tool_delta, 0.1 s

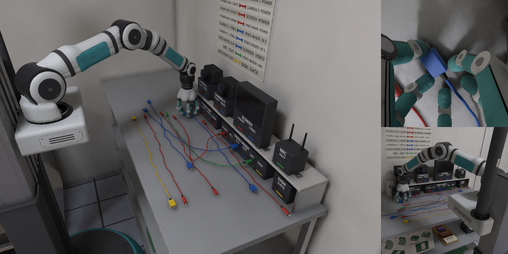R -18 737 1315, -1 100 1, 67 1 -75, 52, tips 0 -44 147, 20 -6 147, 17 24 147, -17 24 147, -20 -7 147. Base. Camera 755, 0 53 85, 100 0 0

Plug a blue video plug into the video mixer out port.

R500499502500500500499t500500500i500500500m500500500r500500500l500500500 B500500500
